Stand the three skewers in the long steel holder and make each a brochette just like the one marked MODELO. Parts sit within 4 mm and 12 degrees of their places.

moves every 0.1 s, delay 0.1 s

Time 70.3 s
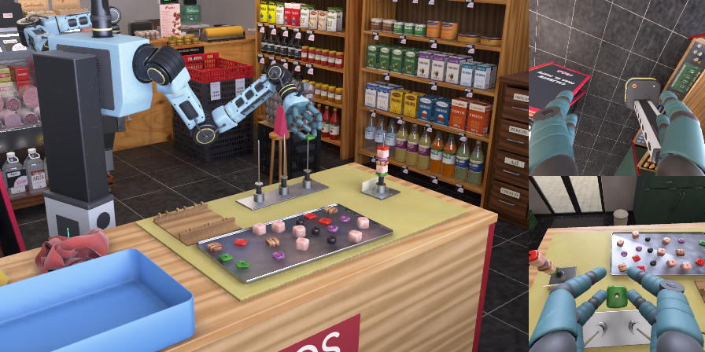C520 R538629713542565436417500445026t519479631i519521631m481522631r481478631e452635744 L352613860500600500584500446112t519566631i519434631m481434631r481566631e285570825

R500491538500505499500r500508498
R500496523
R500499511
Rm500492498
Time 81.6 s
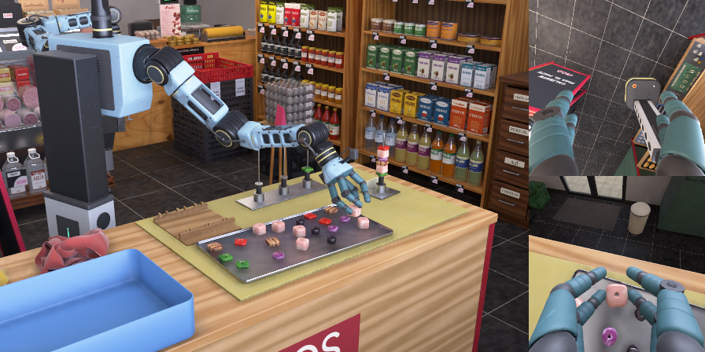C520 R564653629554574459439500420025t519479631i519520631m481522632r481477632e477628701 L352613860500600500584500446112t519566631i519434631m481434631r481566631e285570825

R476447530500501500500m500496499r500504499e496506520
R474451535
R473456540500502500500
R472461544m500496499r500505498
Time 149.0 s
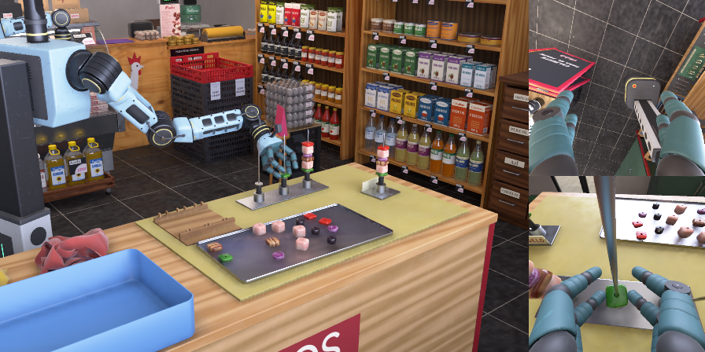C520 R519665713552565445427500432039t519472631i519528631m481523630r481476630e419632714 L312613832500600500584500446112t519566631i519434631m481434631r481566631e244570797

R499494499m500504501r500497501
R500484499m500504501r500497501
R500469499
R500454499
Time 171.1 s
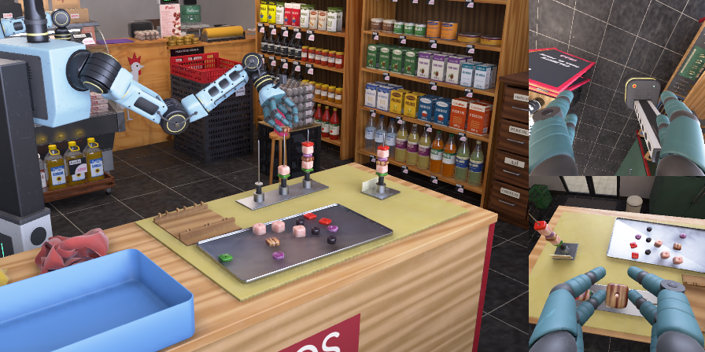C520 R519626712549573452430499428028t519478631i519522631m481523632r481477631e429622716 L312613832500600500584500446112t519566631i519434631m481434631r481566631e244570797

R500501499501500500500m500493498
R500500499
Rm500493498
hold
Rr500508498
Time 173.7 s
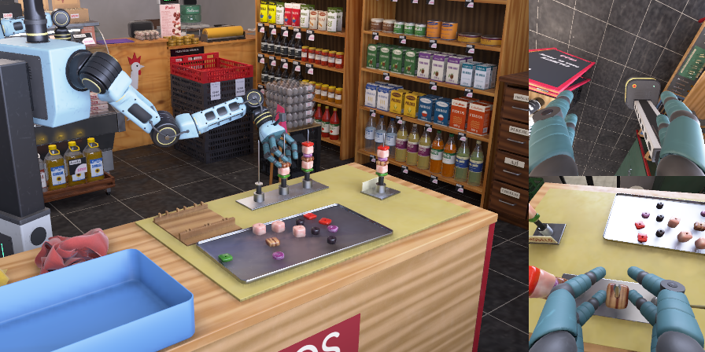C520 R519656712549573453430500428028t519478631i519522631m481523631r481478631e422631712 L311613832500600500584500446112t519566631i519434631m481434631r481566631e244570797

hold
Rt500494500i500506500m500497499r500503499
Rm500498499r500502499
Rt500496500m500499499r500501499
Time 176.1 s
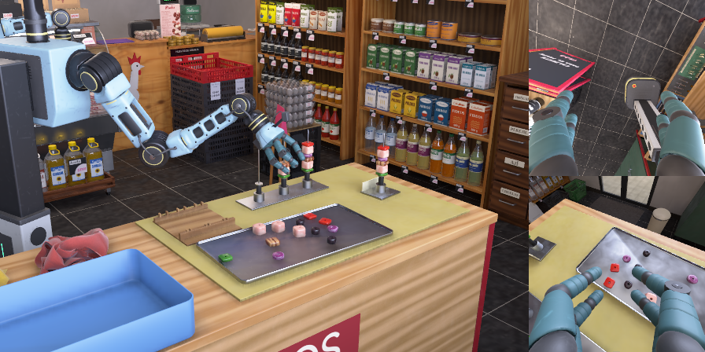C520 R523645659568570476467500406039t519473631i519528631m481528631r481472631e419641686 L312613832500600500584500446112t519566631i519434631m481434631r481566631e244570797

R493526435499483497500
R492526435500483498500
R491525435500484498500
R489525435500484498500
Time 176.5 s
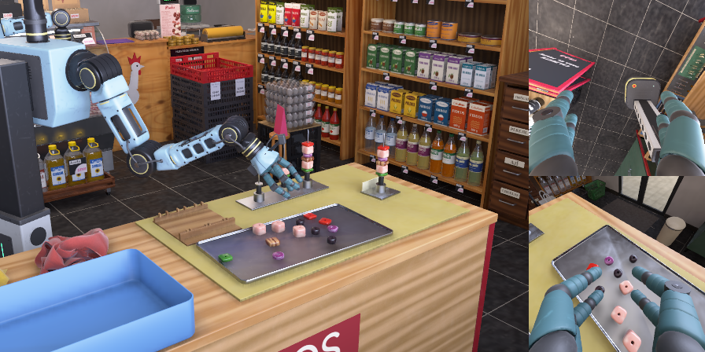C520 R521654637573568491487500401039t519473631i519528631m481528631r481472631e415643671 L312613832500600500584500446112t519566631i519434631m481434631r481566631e244570797

R488524436500485497500
R487523436500486497500
R486523438500488497500
R486523442500490498500
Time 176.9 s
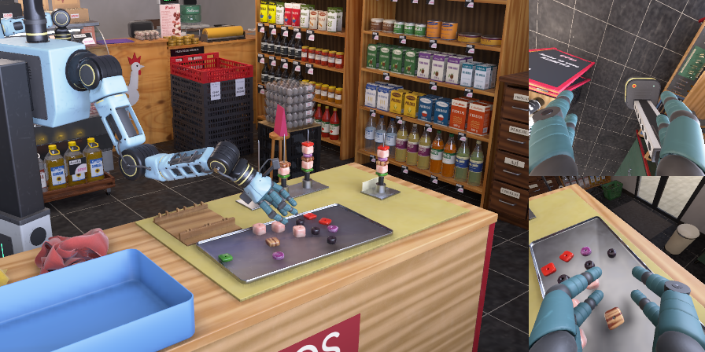C520 R517663615575566504505500400039t519473631i519528631m481528631r481472631e414639656 L312613832500600500584500446112t519566631i519434631m481434631r481566631e244570797

R488521456500492499500
R491517471499495499500
R495511485
R497505494499499500500
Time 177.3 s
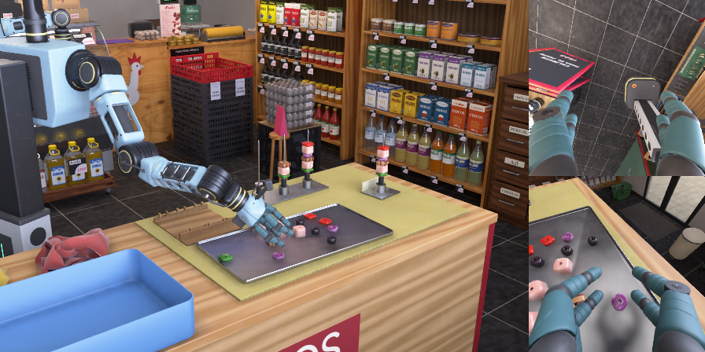C520 R514669603576564510513500401039t519473631i519528631m481528631r481472631e416634648 L312613832500600500584500446112t519566631i519434631m481434631r481566631e244570797

R498502498
hold
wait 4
R499499501
hold
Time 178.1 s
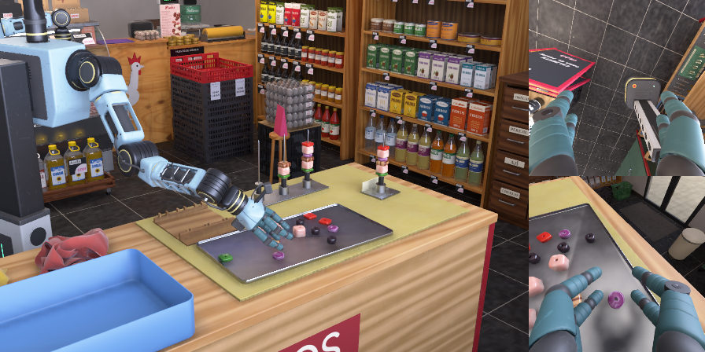C520 R514670602576565510513500401039t519473631i519528631m481528631r481472631e416634648 L312613832500600500584500446112t519566631i519434631m481434631r481566631e244570797

hold
hold
R499505500
R499512501
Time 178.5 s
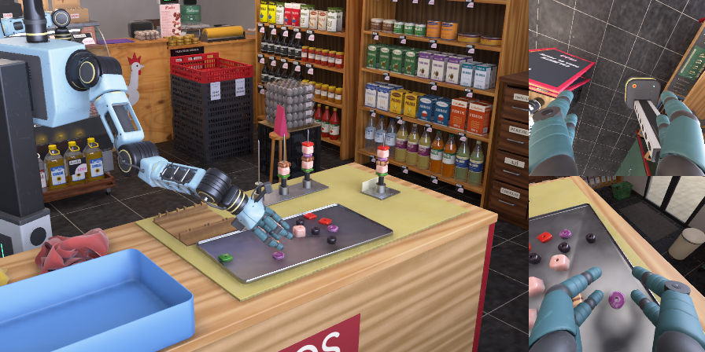C520 R514670602576565510513500401039t519473631i519528631m481528631r481472631e416634648 L312613832500600500584500446112t519566631i519434631m481434631r481566631e244570797

R499519501
R499522500
R499519500
R499515499
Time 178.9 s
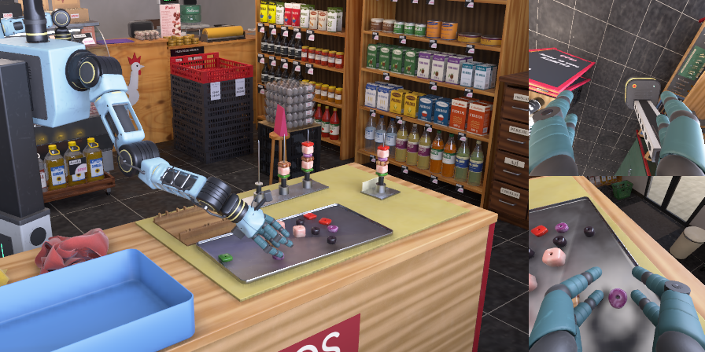C520 R514677603576565510513500401039t519473631i519528631m481528631r481472631e416634648 L312613832500600500584500446112t519566631i519434631m481434631r481566631e244570797

hold
hold
hold
R499501500
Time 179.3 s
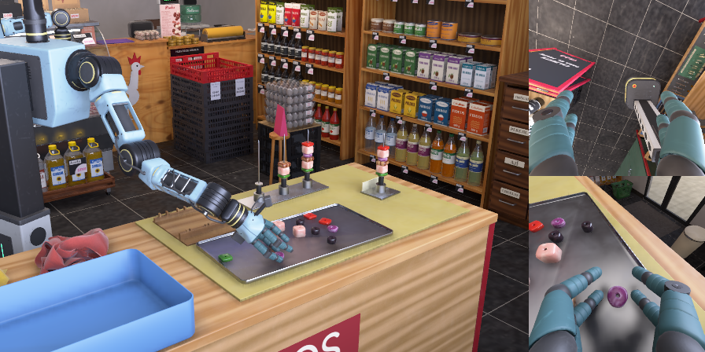C520 R514679603576564510513500401039t519473631i519528631m481528631r481472631e417634648 L312613832500600500584500446112t519566631i519434631m481434631r481566631e244570797

hold
Rt500505500i500494500m500495500r500505500
hold
Rt500505500r500505500
R499502499500500500500t500504500i500496500m500495500r500506500
Rt500502499i500497499m500498499r500503499
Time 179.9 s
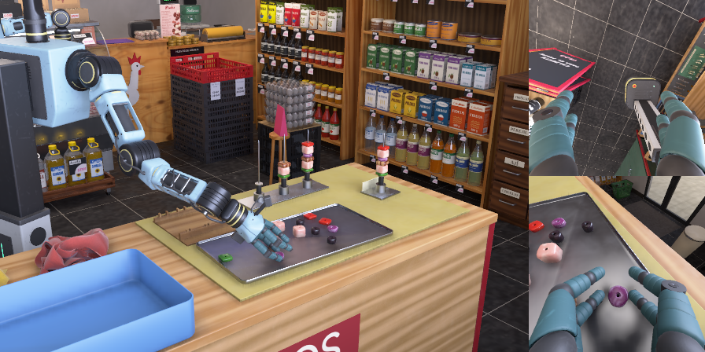C520 R514679603576565510513500401028t519478631i519522631m481523631r481475631e417634648 L312613832500600500584500446112t519566631i519434631m481434631r481566631e244570797

Rt500505499i500491498m500493499r500509498
R500500499t500506498i500491497m500492498r500510497
R500492499r500509498
R500482500t500497501i500505502m500500501r500502501
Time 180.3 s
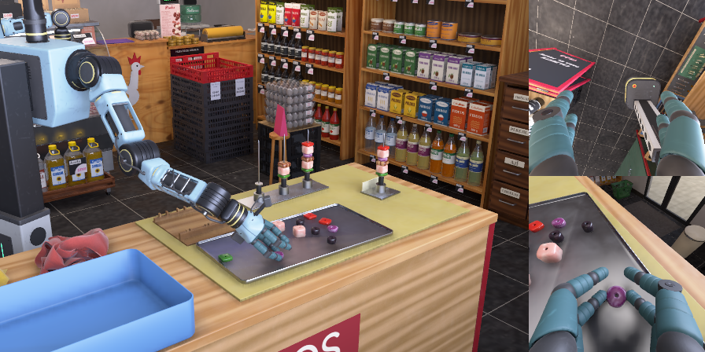C520 R514679603576565510513500401014t519484630i519514629m481520630r481479630e416634648 L312613832500600500584500446112t519566631i519434631m481434631r481566631e244570797

R500472508i500507502
R499467518500501500500i500506502
R499466533500505500500
R499467545500509500500
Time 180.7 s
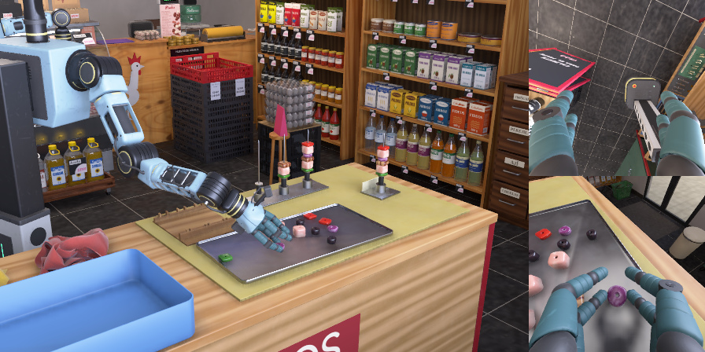C520 R514670606576565509512500401023t519480631i519519631m481521632r481479632e413637652 L312613832500600500584500446112t519566631i519434631m481434631r481566631e244570797

R500470554500512500500r500502499
R502471558500515499500m500498499
R502472559501517499500m500497499r500503499
R502472560501518499500
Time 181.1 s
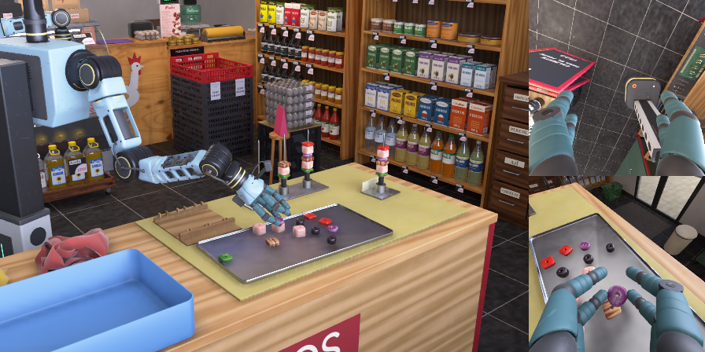C520 R514660624576565497496499400024t519480631i519520631m481521631r481479631e409644667 L312613832500600500584500446112t519566631i519434631m481434631r481566631e244570797

R502473560501519500500
R503474560500519500500
R503474559500520500500m500497499
R503474559500521499500r500503499e508493549
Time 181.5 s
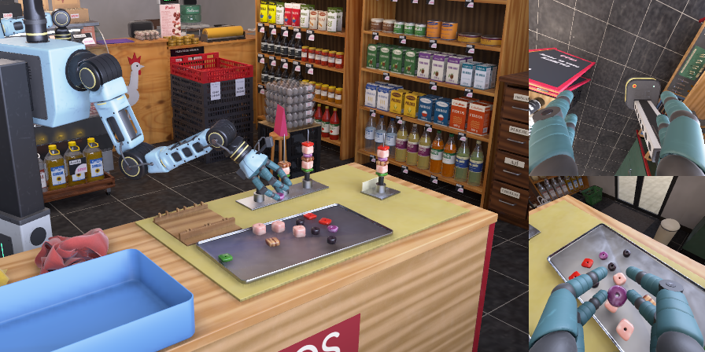C520 R515651645573565480474499403024t519480631i519520631m481521631r481479631e410646685 L312613832500600500584500446112t519566631i519434631m481434631r481566631e244570797

R504474559500521499500m500496499e509489548
R504475560500521500500e511485545
R504475560500520500500
R504475559500520500500r500504499
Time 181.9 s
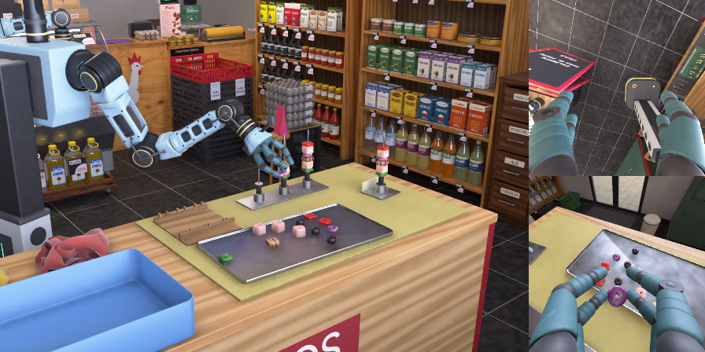C520 R516642666566565462450500413024t519480631i519520631m481521631r481479631e413641701 L312613832500600500584500446112t519566631i519434631m481434631r481566631e244570797

R504476559500519500500m500496499
R504476559500519500500
R504477559500517500500
R505477558500516500500
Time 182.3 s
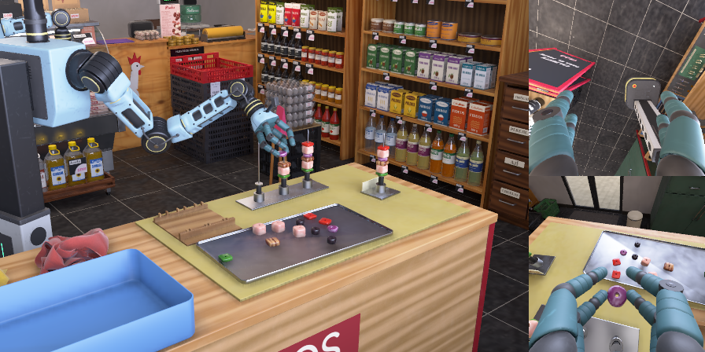C520 R517634687555565448432500427024t519480631i519520631m481521631r481479631e419631714 L312613832500600500584500446112t519566631i519434631m481434631r481566631e244570797

R505479556500513499500m500495499
R505481552500510499500
R504487541500506500500
R503493528
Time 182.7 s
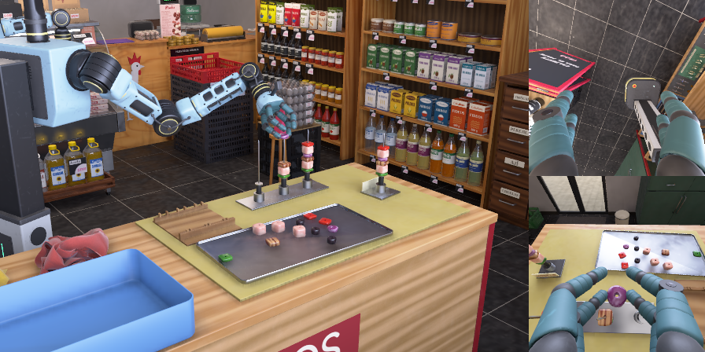C520 R518627707547564439421500438024t519480631i519520631m481520631r481479631e425620722 L312613832500600500584500446112t519566631i519434631m481434631r481566631e244570797

R502498515r500505499
R501500506
R500500501
Rr500505498
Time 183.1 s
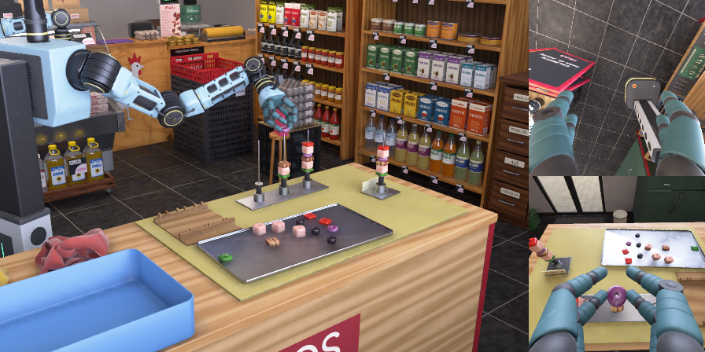C520 R519626712546564439420499440024t519480631i519520631m481520631r481479631e426618723 L312613832500600500584500446112t519566631i519434631m481434631r481566631e244570797

hold
hold
hold
Rr500505499
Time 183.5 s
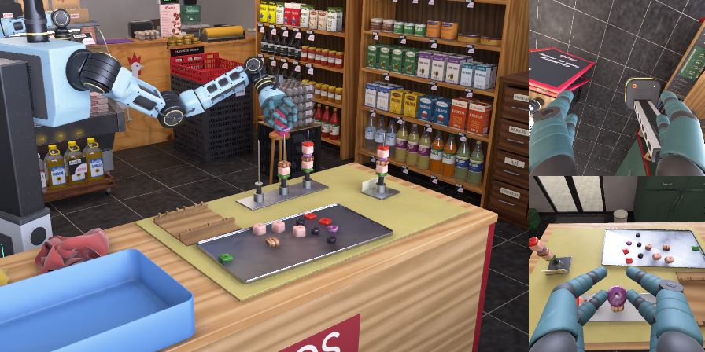C520 R519626712546564439420499439024t519480631i519520631m481521631r481480631e426618723 L312613832500600500584500446112t519566631i519434631m481434631r481566631e244570797

R500500498m500495499
hold
hold
R499500498m500494498
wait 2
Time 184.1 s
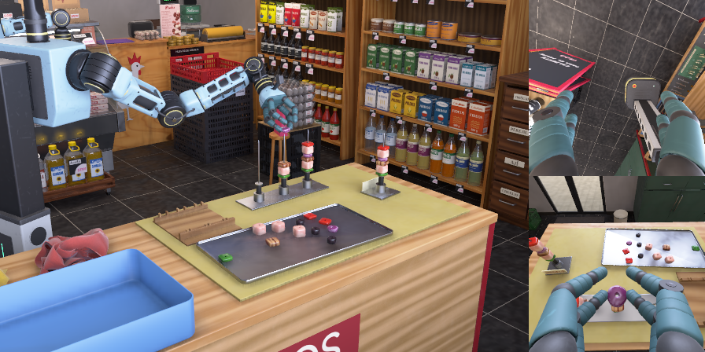C520 R519626712546564439421499439024t519480631i519520631m481520631r481480631e426618723 L312613832500600500584500446112t519566631i519434631m481434631r481566631e244570797

hold
R499505499
R499511499
R499517499r500506499
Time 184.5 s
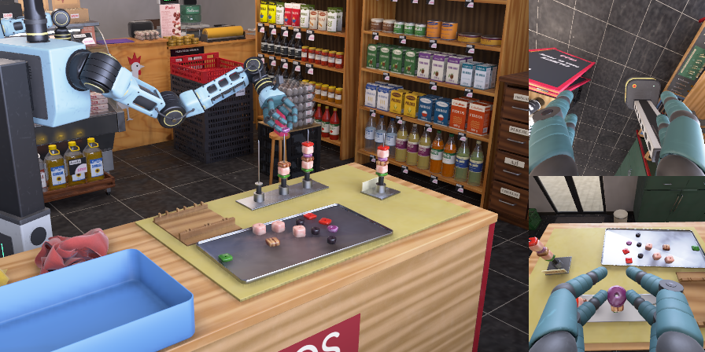C520 R519627712546564439421499439024t519480631i519520631m481520631r481479631e425619723 L312613832500600500584500446112t519566631i519434631m481434631r481566631e244570797

R499520499
R499528499
R499536499
R499543499
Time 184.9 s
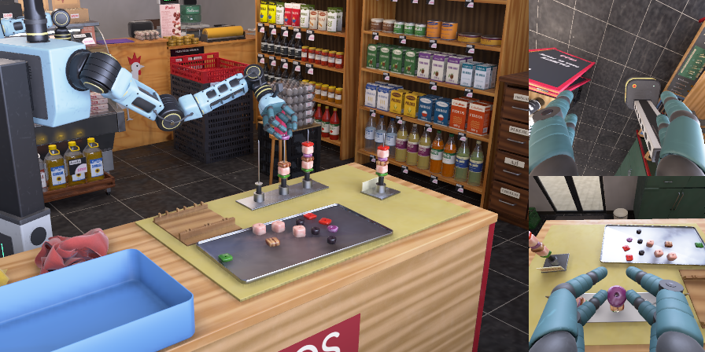C520 R519635712546564439420499439024t519480631i519520631m481520631r481479631e424622722 L312613832500600500584500446112t519566631i519434631m481434631r481566631e244570797

R500546499r500506498
R500539499
R499528499
R499514499r500506498
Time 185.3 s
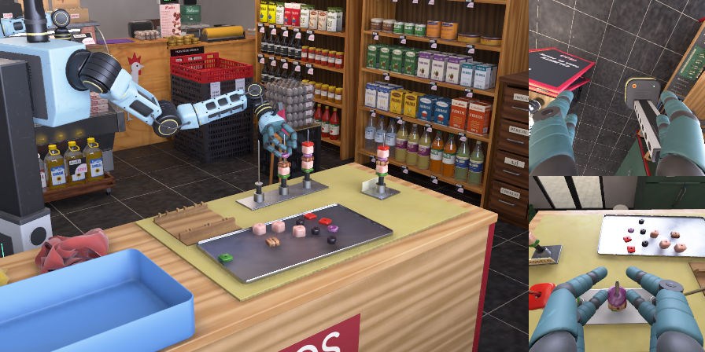C520 R519650712546564439420499439024t519480631i519520631m481520631r481480631e422625719 L312613832500600500584500446112t519566631i519434631m481434631r481566631e244570797

hold
R499502499
hold
hold
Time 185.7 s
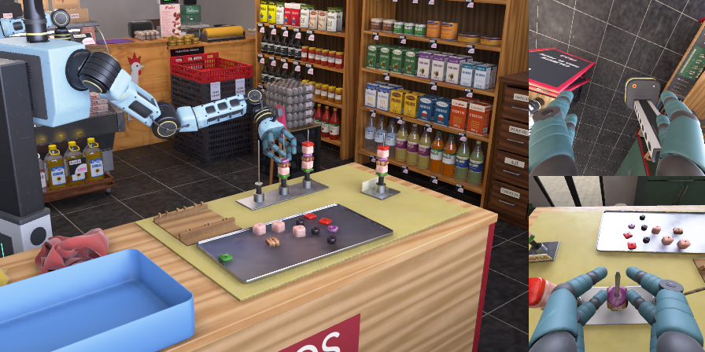C520 R518652712546564439420500439024t519480631i519520631m481520631r481480631e422626719 L311613832500600500584500446112t519566631i519434631m481434631r481566631e244570797

Rt500494500i500506500m500501499r500500499
Rt500492500i500508500m500504499r500496499
Rm500505499r500495499
Rm500505500r500495500
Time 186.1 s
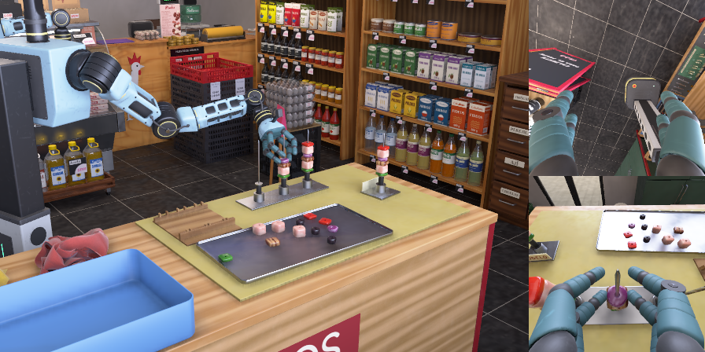C520 R519653712546565439420499439035t519474631i519525631m481523630r481478630e422626719 L312613832500600500584500446112t519566631i519434631m481434631r481566631e244570797

Rm500505501r500495501
hold
R500497499
R500490499
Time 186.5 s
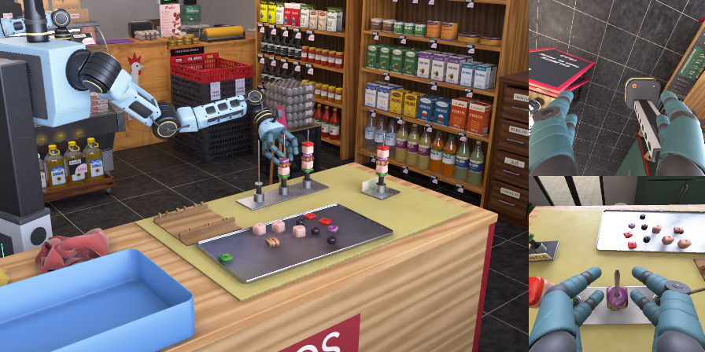C520 R519653712546565439421499439039t519472631i519528631m481528631r481473631e422626719 L312613832500600500584500446112t519566631i519434631m481434631r481566631e244570797

R500479499
R499464498
R499453498
R500452496
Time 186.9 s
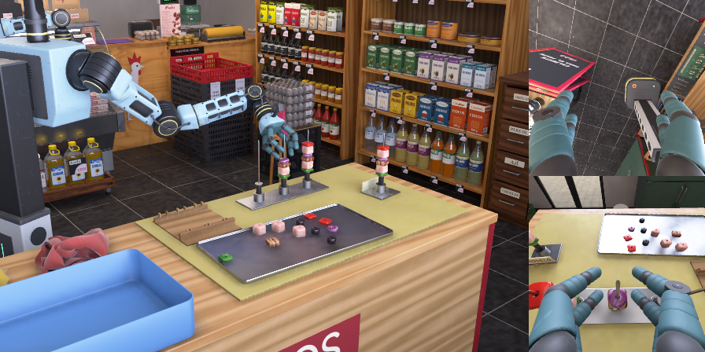C520 R519644712546565439421500439040t519472631i519528631m481528631r481472631e423624721 L312613832500600500584500446112t519566631i519434631m481434631r481566631e244570797

R502459492
R505475481500500500500
R508491468501499500500
R509505454501498500500
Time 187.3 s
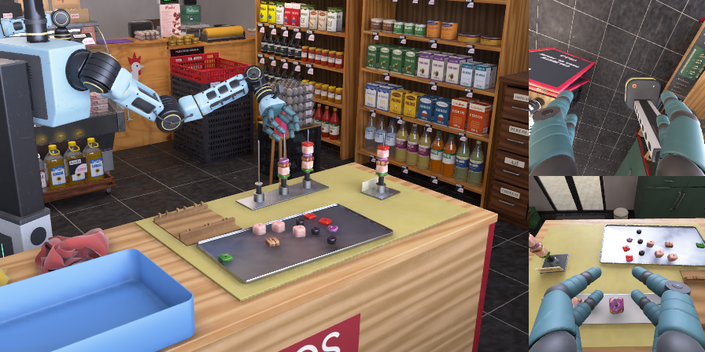C520 R520632709546565439421500439040t519472631i519528631m481528631r481472631e425621720 L312613832500600500584500446112t519566631i519434631m481434631r481566631e244570797

R508514444502498501500
R504520439502498501500
R500523439502497501500
R496524440502497501500
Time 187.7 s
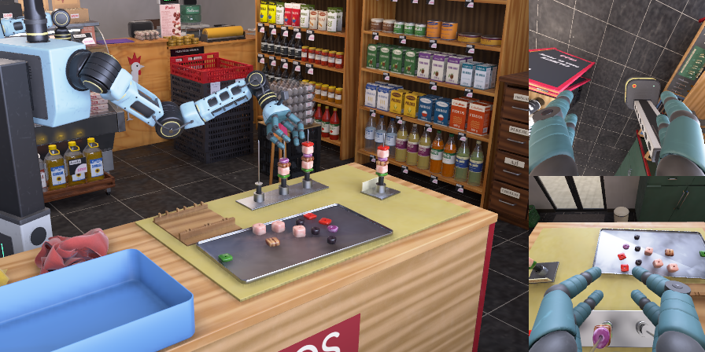C520 R523637690547567442422500437040t519472631i519528631m481528631r481472631e425628713 L312613832500600500584500446112t519566631i519434631m481434631r481566631e244570797

R492525441502497502500
R488526442502497502500
R484528443502497502500
R480528444502498502500e485520476
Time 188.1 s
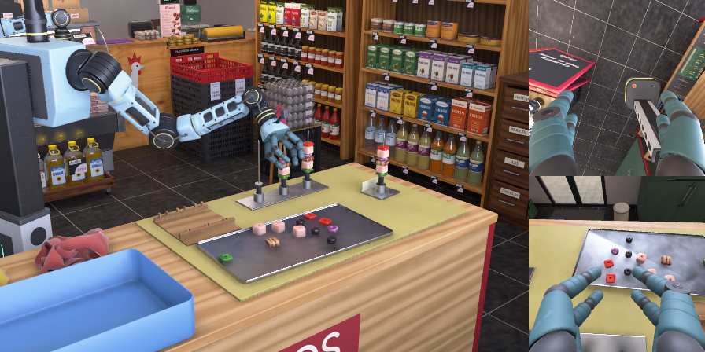C520 R520646670548569446425500434040t519472631i519528631m481528631r481472631e422635705 L312613832500600500584500446112t519566631i519434631m481434631r481566631e244570797

R477529446501498502500
R474529448501498502500
R471529450501497502500
R468529454502498501500
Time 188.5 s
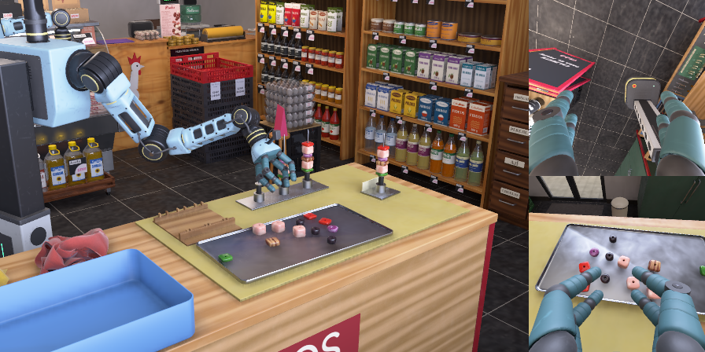C520 R513656651548572449427500431040t519472631i519528631m481528631r481472631e415641697 L312613832500600500584500446112t519566631i519434631m481434631r481566631e244570797

R468528460502498501500
R474524470
R482519481e484508490
R490512490
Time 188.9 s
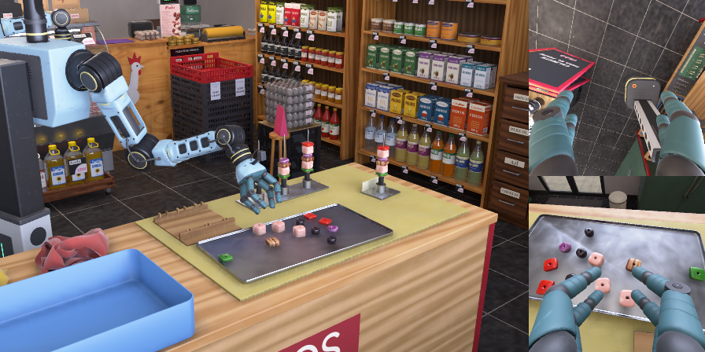C520 R503666638548573452429501430040t519472631i519528631m481528631r481472631e408645693 L312613832500600500584500446112t519566631i519434631m481434631r481566631e244570797

R495506495
R498502498
hold
hold
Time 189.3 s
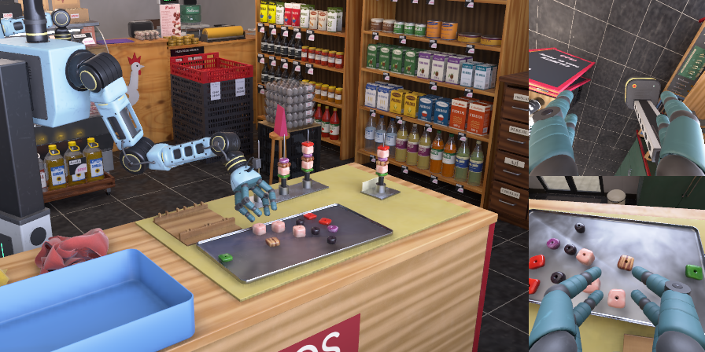C520 R501668637548573451429500430040t519472631i519528631m481528631r481472631e406646692 L312613832500600500584500446112t519566631i519434631m481434631r481566631e244570797

hold
hold
hold
R500500500
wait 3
R499500499500503500500
R499502499500506500500
R498504500500511501500
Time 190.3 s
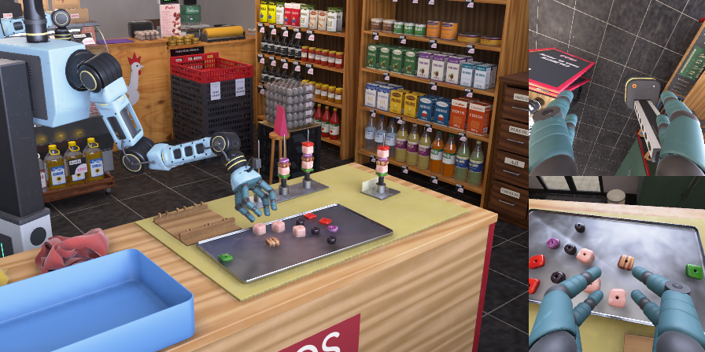C520 R501668637547573451427500431040t519472631i519528631m481528631r481472631e407646693 L312613832500600500584500446112t519566631i519434631m481434631r481566631e244570797

R498507500500514501500
R498513500500514500500
R498518499500512500500
R499520499
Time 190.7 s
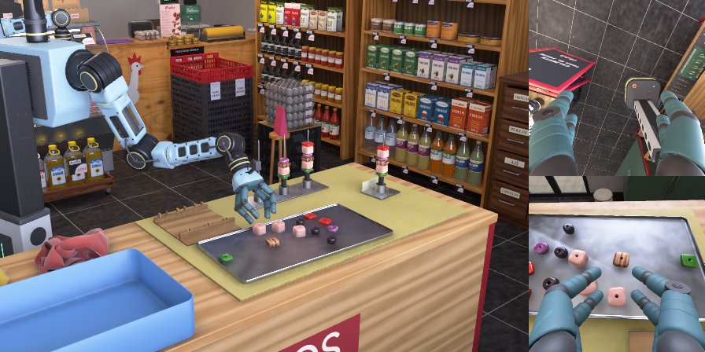C520 R501672637539573444418500443040t519472631i519528631m481528631r481472631e410644696 L312613832500600500584500446112t519566631i519434631m481434631r481566631e244570797

R499517499
R499511499500501500500
hold
hold
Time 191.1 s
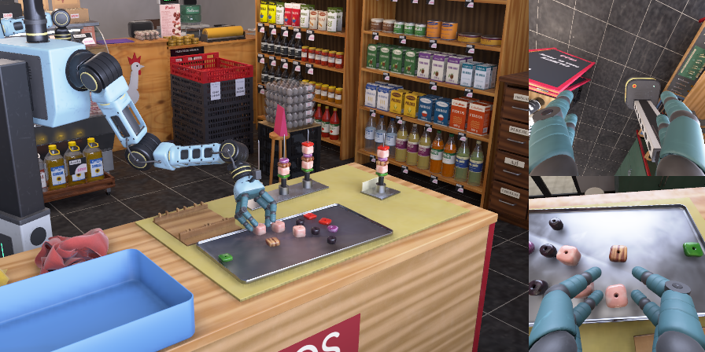C520 R500677637536573442415500447040t519472631i519528631m481528631r481472631e410644696 L312613832500600500584500446112t519566631i519434631m481434631r481566631e244570797

hold
Rt500505500i500495500m500495500r500505500
hold
Rt500505500i500495500m500495500r500505500
Rt500502500
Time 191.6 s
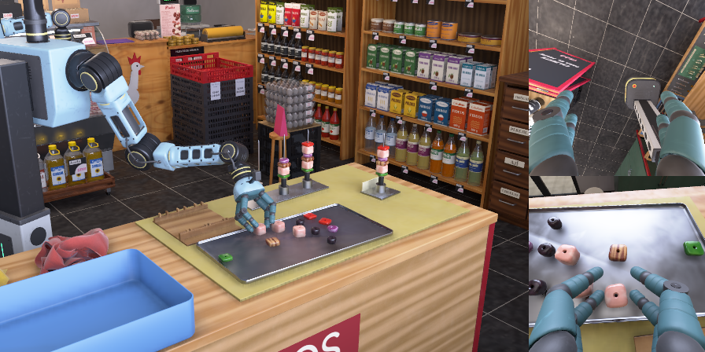C520 R500677637536573442415500447031t519476631i519524631m481524631r481476631e410644696 L312613832500600500584500446112t519566631i519434631m481434631r481566631e244570797

Rt500505499i500492498m500492498r500508498
Ri500492498m500492498r500508498
R500498500t500505499i500492498m500491498r500509498
R500490500t500498501i500503501m500499500r500501500
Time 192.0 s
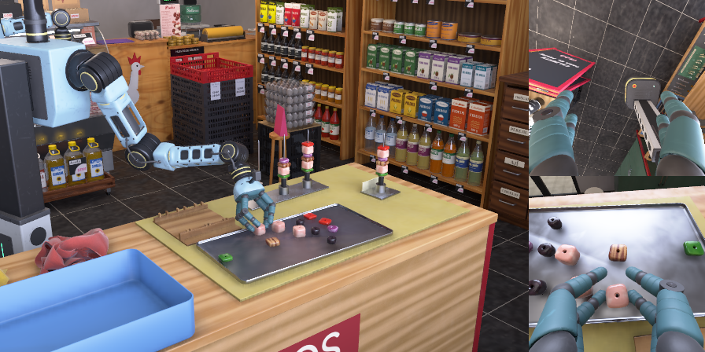C520 R500677637536573442415500447019t519481630i519517630m481522631r481478631e410644696 L312613832500600500584500446112t519566631i519434631m481434631r481566631e244570797

R500479501
R502467508r500501500
R505458518m500498500
R509455531m500497500r500502500e513490515
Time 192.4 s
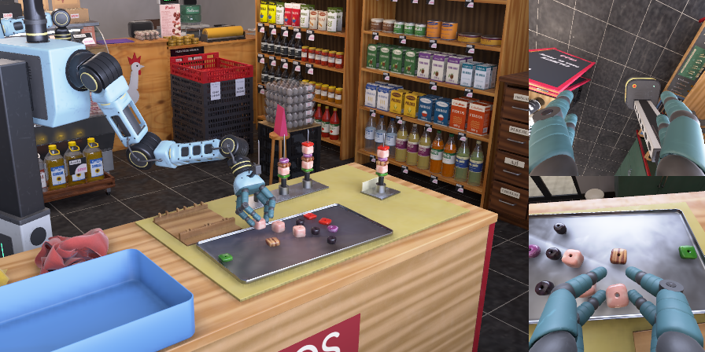C520 R501669639536573442415500447025t519479631i519520631m481523631r481478631e412643698 L312613832500600500584500446112t519566631i519434631m481434631r481566631e244570797

R512456541500501500500e514487518
R514459548r500503500e515485521
R515460551m500497499e516483523
R515462553500501500500e516481523
